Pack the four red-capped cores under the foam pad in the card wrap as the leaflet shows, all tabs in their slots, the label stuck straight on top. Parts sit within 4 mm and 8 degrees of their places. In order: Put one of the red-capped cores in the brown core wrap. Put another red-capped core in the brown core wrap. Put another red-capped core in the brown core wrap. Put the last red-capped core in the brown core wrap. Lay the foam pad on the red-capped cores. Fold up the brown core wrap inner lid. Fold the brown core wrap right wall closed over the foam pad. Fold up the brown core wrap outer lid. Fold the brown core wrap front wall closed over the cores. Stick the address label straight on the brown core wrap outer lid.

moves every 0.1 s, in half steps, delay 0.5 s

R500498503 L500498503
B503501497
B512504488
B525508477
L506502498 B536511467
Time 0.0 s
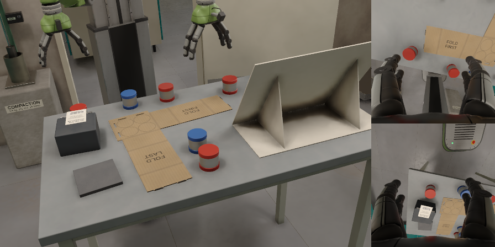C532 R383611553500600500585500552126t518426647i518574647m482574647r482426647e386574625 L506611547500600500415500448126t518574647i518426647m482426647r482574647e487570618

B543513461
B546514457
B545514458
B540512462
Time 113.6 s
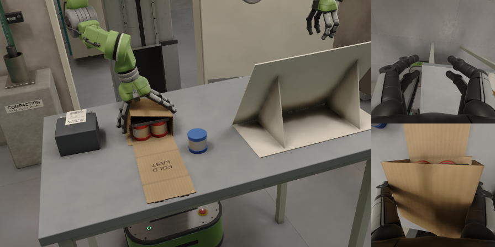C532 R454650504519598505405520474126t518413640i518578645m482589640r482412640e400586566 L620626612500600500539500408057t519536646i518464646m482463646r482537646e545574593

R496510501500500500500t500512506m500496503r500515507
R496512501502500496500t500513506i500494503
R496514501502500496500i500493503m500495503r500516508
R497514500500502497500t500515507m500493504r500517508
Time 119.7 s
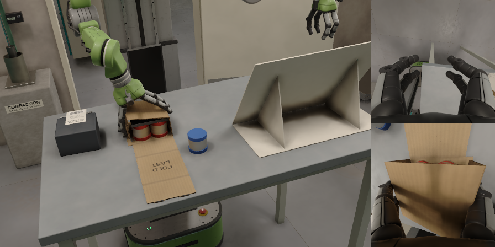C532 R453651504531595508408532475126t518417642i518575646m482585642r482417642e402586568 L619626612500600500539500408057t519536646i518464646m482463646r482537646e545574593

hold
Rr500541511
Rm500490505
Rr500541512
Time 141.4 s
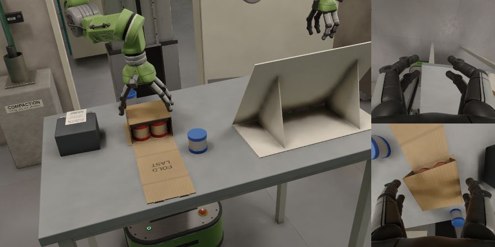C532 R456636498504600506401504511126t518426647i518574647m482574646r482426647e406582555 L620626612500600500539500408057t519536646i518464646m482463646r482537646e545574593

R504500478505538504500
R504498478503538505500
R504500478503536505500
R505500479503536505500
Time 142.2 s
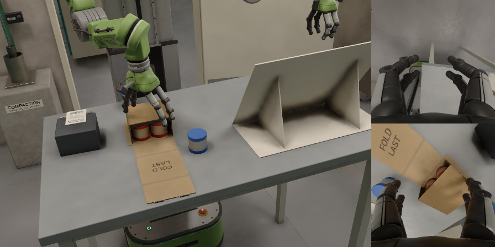C532 R458636489502599510419496559126t518426647i518574647m482574646r482426647e413584546 L620626612500600500539500408057t519536646i518464646m482463646r482537646e545574593

R505500479503538508500
R504500478503536508500
R504500478502536506500
R503502480502536506500
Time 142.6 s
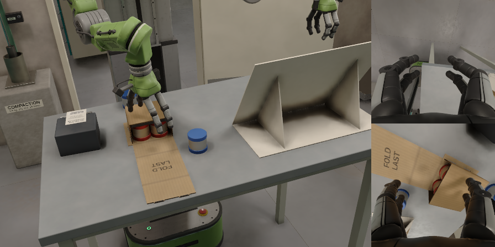C532 R460636485501599513438491578126t518426647i518574647m482574646r482426647e416584541 L620626612500600500539500408057t519536646i518464646m482463646r482537646e545574593

R503500480503536508500
R503500480503536508500
R504500478503536508500
R502502479503536508500
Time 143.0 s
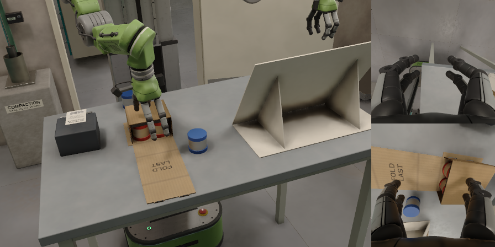C532 R461636480499599515462486591126t518426647i518574647m482574646r482426647e419584536 L620626612500600500539500408057t519536646i518464646m482463646r482537646e545574593

R504502478501536509500
R505502479501536509500
R503502480501536509500
R503502480501536509500
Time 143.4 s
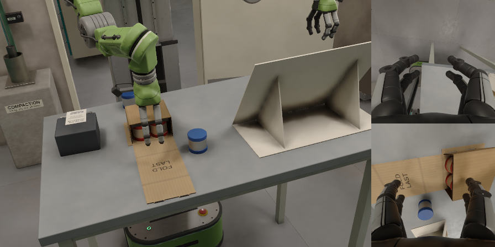C532 R463637475498598518491482598126t518426647i518574647m482574646r482426647e423584529 L620626612500600500539500408057t519536646i518464646m482463646r482537646e545574593

R503502480501538509500
R503502480501538509500
R503504480501536509500
R502506479501534509500
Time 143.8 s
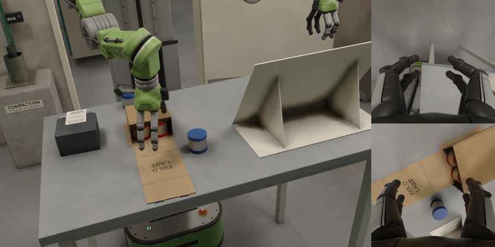C532 R464637471497598520515481597126t518426647i518574647m482574646r482426647e425583525 L620626612500600500539500408057t519536646i518464646m482463646r482537646e545574593

R502506479500536510500
R503506480500536510500
R504506482500536510500
R504508482500536510500
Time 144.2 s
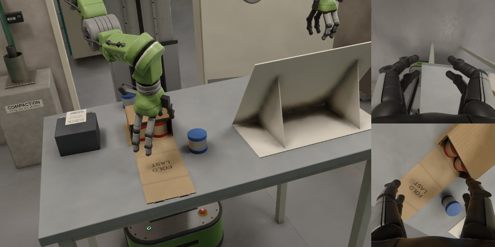C532 R465638467496597523542481589126t518426647i518574647m482574646r482426647e428583519 L620626612500600500539500408057t519536646i518464646m482463646r482537646e545574593

R503510483500536510500
R503514483501536512500
R502516486501536512500
R502516489500534510500
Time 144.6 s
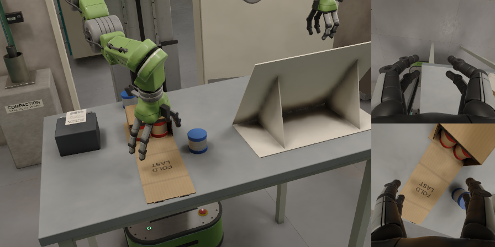C532 R466640462494597525565485575126t518426647i518574647m482574646r482426647e430582514 L620626612500600500539500408057t519536646i518464646m482463646r482537646e545574593

R500518493500534510500
R498518494501536512500
R498518497500534510500
R499512498499520506500
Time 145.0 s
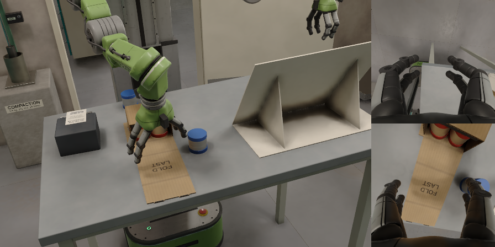C532 R467643458493596528585491552126t518426647i518574647m482574646r482426647e434581508 L620626612500600500539500408057t519536646i518464646m482463646r482537646e545574593

hold
R498498501498500501500
R497498502
R497498502500500500500
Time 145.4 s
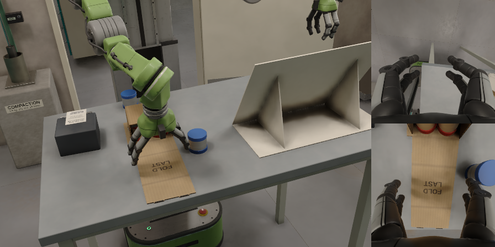C532 R468647457492595530596499529126t518426647i518574647m482574646r482426647e435581505 L620626612500600500539500408057t519536646i518464646m482463646r482537646e545574593

R497502502
R497520500
R497536500
R497540500
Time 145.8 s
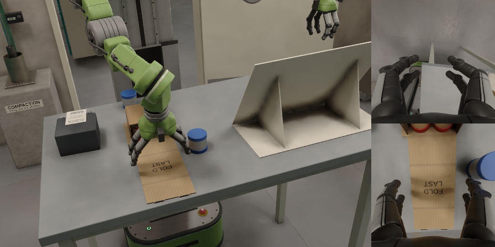C532 R468648456492595530597500526126t518426647i518574647m482574646r482426647e435581505 L620626612500600500539500408057t519536646i518464646m482463646r482537646e545574593

R497534500
R497518500
R498504501
hold
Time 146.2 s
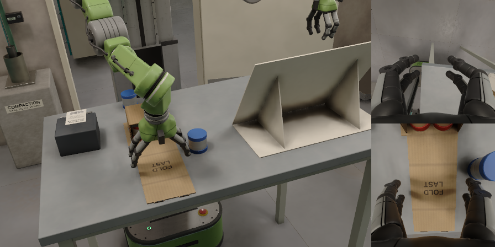C532 R468652456492595530597500526126t518426647i518574647m482574646r482426646e435581504 L620626612500600500539500408057t519536646i518464646m482463646r482537646e545574593

hold
hold
hold
Rt500505500i500494500m500493500r500506500
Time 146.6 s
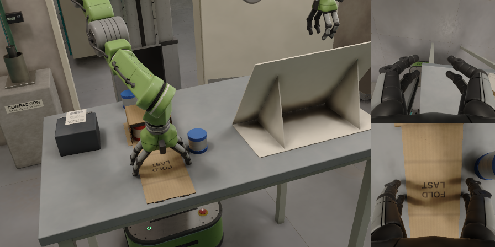C532 R468656456492595530597500526126t518426647i518574647m482574646r482426646e436581503 L620626612500600500539500408057t519536646i518464646m482463646r482537646e545574593

Rt500511500i500489500m500488500r500511500
Rt500511500i500489500m500487500r500512500
Rt500509499i500490499
Rt500507499i500490499m500502500r500497500
Rt500506500i500496500m500505501
Rt500506500i500495500
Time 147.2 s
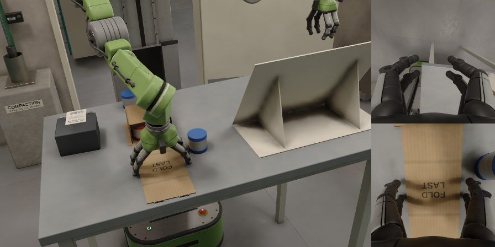C532 R468656456492595530597500526126t518427647i518573647m482573646r482427647e436581503 L620626612500600500539500408057t519536646i518464646m482463646r482537646e545574593

Rt500496501m500493501r500507501
Rt500498501i500490501m500484502r500514502
Rt500498501r500514502
Rt500504501i500491501m500485502r500514502
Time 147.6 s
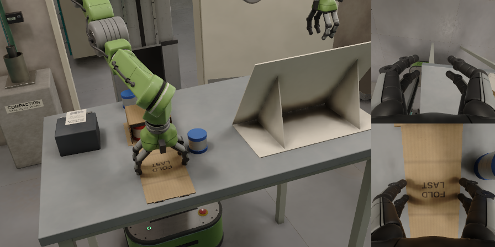C532 R468656456492595530597500526099t518442646i518557646m482564646r482435646e436581503 L620626612500600500539500408057t519536646i518464646m482463646r482537646e545574593

Rt500506501i500491500m500487501r500512501
Rt500506500i500492499m500485500r500513501
Rt500505500i500493499m500484501r500515501
Rt500504500i500494500m500482501r500517501
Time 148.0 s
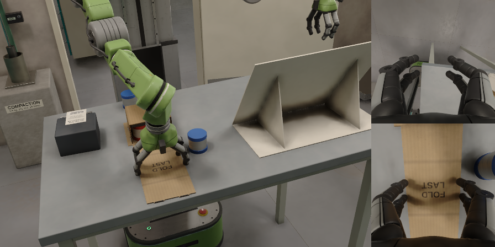C532 R468656456492595530597500526094t518441647i518551647m482561647r482438647e436581503 L620626612500600500539500408057t519536646i518464646m482463646r482537646e545574593

Rt500504500i500495500m500481501r500518501
Ri500495500m500480501r500520501
Rt500496499i500516500m500493500r500507500
Rt500496499m500492500r500509500
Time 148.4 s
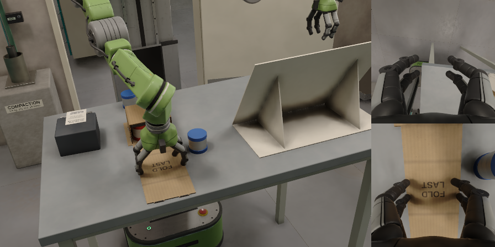C532 R468656456492595530597500526080t518446648i518542647m482559647r482440647e436581503 L620626612500600500539500408057t519536646i518464646m482463646r482537646e545574593

Rt500496499m500491500r500510500
Rm500489500r500511499
R496488505493500497500m500488500r500513499
R494464509484500494500m500486501r500514500
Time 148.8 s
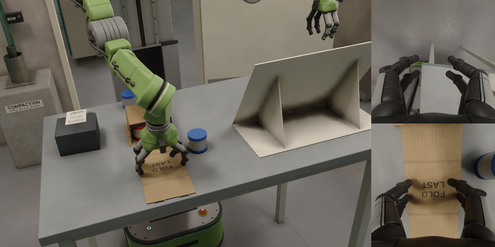C532 R468656456492595530597500526068t518452648i518536647m482559647r482440647e436581503 L620626612500600500539500408057t519536646i518464646m482463646r482537646e545574593

R493444517477500495500m500485501r500515501
R492438523474500494500m500483501r500516502
R492440530473500493500m500481501r500518502
R490444534475500493500m500480501r500519502
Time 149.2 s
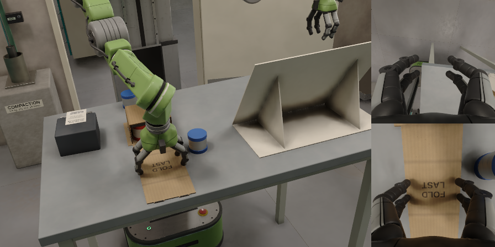C532 R468656456492595530597500526089t518447647i518552647m482560646r482440646e436581503 L620626612500600500539500408057t519536646i518464646m482463646r482537646e545574593

R488448538475500493500m500479501r500520502
R487454544475500493500m500478501r500522502
R486456549475500493500m500476501r500523501
R484462553475500493500m500475501r500524501
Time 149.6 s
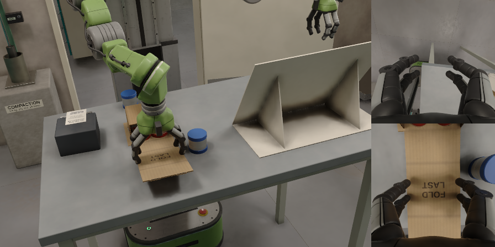C532 R467647458496599515597500526090t518447647i518553647m482560645r482440645e430588516 L620626612500600500539500408057t519536646i518464646m482463646r482537646e545574593

R483466556475500493500m500474501r500526501
R483472559477500492500m500473501r500527501
R481480560478500493500m500471500r500528500
R480486561477500495500m500470500r500530500
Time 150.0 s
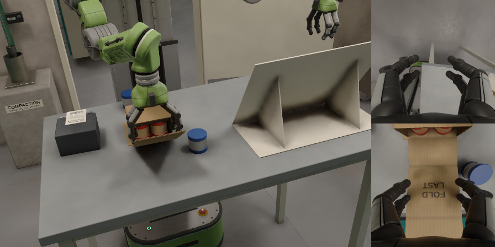C532 R465636465501600495597500526090t518447647i518553647m482560645r482440646e423593530 L620626612500600500539500408057t519536646i518464646m482463646r482537646e545574593

R484494550482500496500m500469500r500531500
R490500527m500467500r500532500
R494506509m500466499r500534499
Rm500465499r500535499
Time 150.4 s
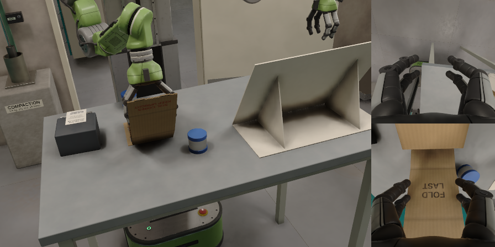C532 R462627476507596474597500526090t518447647i518553647m482560646r482440646e410596549 L620626612500600500539500408057t519536646i518464646m482463646r482537646e545574593

Rm500464499r500536499
Rt500497500i500503500m500496501r500504501
Rt500486498i500516498m500509499r500491499
Rt500468492i500529493m500527493r500478495
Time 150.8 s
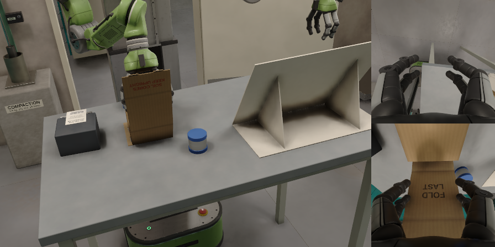C532 R460624484510592463597500526090t518447647i518553647m482560646r482440646e403596557 L619626612500600500539500408057t519536646i518464646m482463646r482537646e545574593

Rt500461485i500541485m500536488r500461486
Rt500467483i500536483m500534484r500464483
Rm500521487
Rt500490492
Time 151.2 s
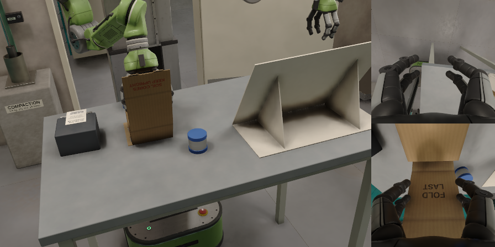C532 R460625483510592463597500526093t518446647i518554647m482560646r482441646e403596557 L620626612500600500539500408057t519536646i518464646m482463646r482537646e545574593

hold
Rt500497497
Rt500499499
R502498486498494501500t500505504i500495503m500494504r500506504
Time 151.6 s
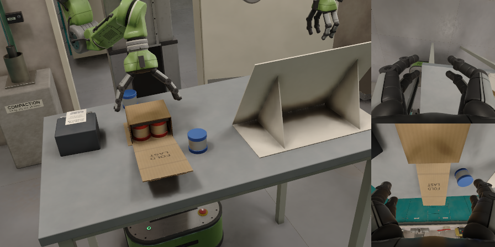C532 R460626484509593464597500526126t518409635i518596633m482596634r482403633e403596557 L619626612500600500539500408057t519536646i518464646m482463646r482537646e545574593

R508494460496480505500
R515490438495470511500i500495503
R518490428492468513500t500505504i500495503m500495503r500505503
R518492428492466513500i500496503
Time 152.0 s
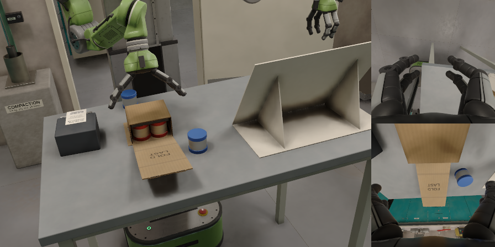C532 R460626484509593464597500526126t518399627i518602629m482602629r482398629e403596557 L620626612500600500539500408057t519536646i518464646m482463646r482537646e545574593

R516494430494466512500t500502502i500498501m500498501r500502501
R516494430495466513500t500502501i500497502m500497502r500503502
R516494430492468513500t500506503i500491505m500491505r500509505
R516496430492468513500t501500500i500500499m500499500r500501500
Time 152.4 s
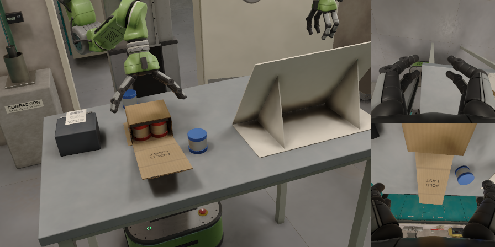C532 R462625477510593464593504537126t518404631i518597632m482597632r482403632e408596552 L619626612500600500539500408057t519536646i518464646m482463646r482537646e545574593

R516498430492468513500t500498500i500502499
R516496430492466513500t500497498
R517496431492466513500
R517498431492468513500
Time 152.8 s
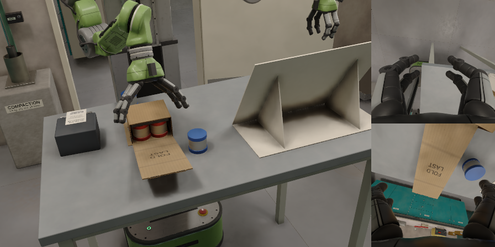C532 R467623459510592462578516561126t518408634i518593635m482593634r482407635e418595539 L620626612500600500539500408057t519536646i518464646m482463646r482537646e545574593

R517500431492468513500r500499500
R515498431492468513500
R515498431492466513500
R517500431493466515500
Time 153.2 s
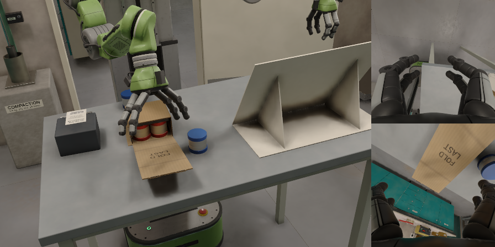C532 R471623444511591460559526576126t519407634i518593634m482592635r482408635e424592528 L620626612500600500539500408057t519536646i518464646m482463646r482537646e545574593

R517502431493468515500
R516504430490468514500
R516504430490468514500
R517506431492468513500
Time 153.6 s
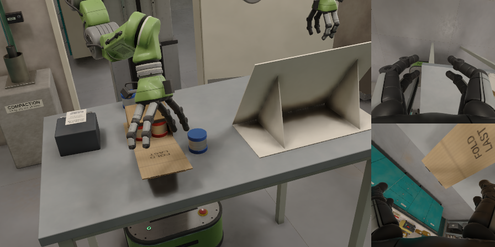C532 R474623431511590459539534585126t518407633i518594634m482592634r482407634e428589520 L620626612500600500539500408057t519536646i518464646m482463646r482537646e545574593

R517510434492468513500
R513518439492468513500
R513528449492470513500
R508526467493478510500
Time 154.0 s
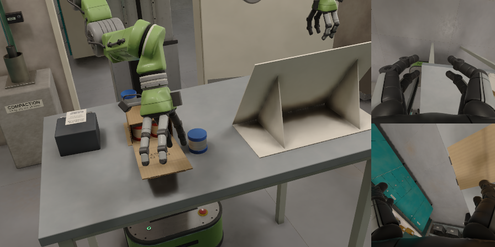C532 R478624416511590457514541590126t518407633i518594634m482592634r482407634e433582508 L620626612500600500539500408057t519536646i518464646m482463646r482537646e545574593

R504514488
hold
hold
hold
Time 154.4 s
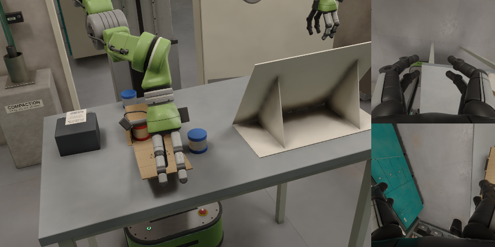C532 R482627400512589456485546588126t518407633i518594634m482592634r482407634e439571495 L620626612500600500539500408057t519536646i518464646m482463646r482537646e545574593

R497500502
hold
R497500502
R497500502
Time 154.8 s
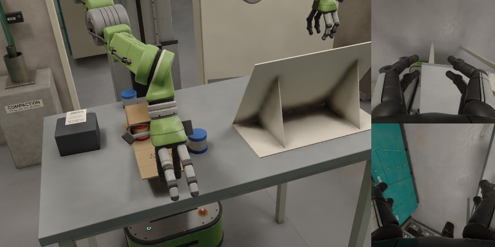C532 R483630397512588455477547585126t518407633i518594634m482592634r482407634e439570494 L620626612500600500539500408057t519536646i518464646m482463646r482537646e545574593

hold
hold
R497498502
R497504502
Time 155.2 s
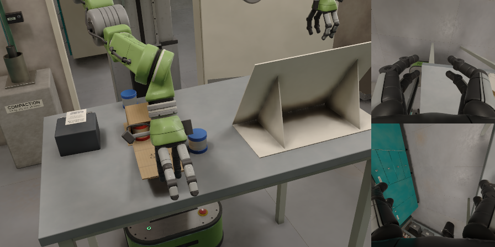C532 R483630397512588454477547585126t518407633i518594634m482592634r482407634e439570494 L620626612500600500539500408057t519536646i518464646m482463646r482537646e545574593

R496530505
R496558508
R495572513
R494560516
R492514523
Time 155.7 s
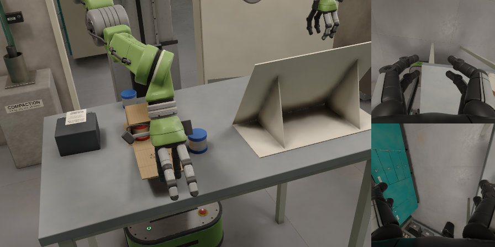C532 R483630397512588454478547585126t518407633i518594634m482592634r482407634e439571494 L620626612500600500539500408057t519536646i518464646m482463646r482537646e545574593

R489464530
R488424535502500499500
R487410544506500501500
R484410550510500503500i500501499m500503499
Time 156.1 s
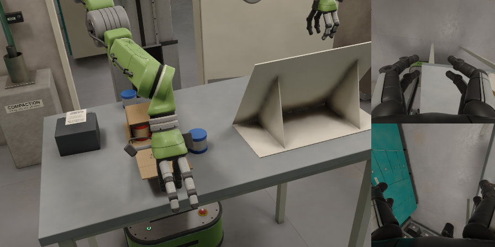C532 R483640398512588455477547585126t518407633i518594634m482592634r482407634e439572494 L620626612500600500539500408057t519536646i518464646m482463646r482537646e545574593

R482412554510500503500m500503499
R481416560512500504500i500500499m500502498
R480422566515500504500m500500499
R479426571518500504500
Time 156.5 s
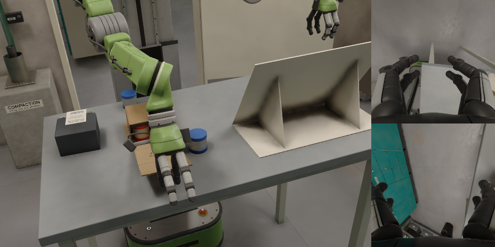C532 R481633404512588455478547586126t518407633i518592635m482590636r482407634e436578502 L620626612500600500539500408057t519536646i518464646m482463646r482537646e545574593

R477432575518500504500
R476438581516500506500m500501500
R475446586513500505500
R475454592512500504500
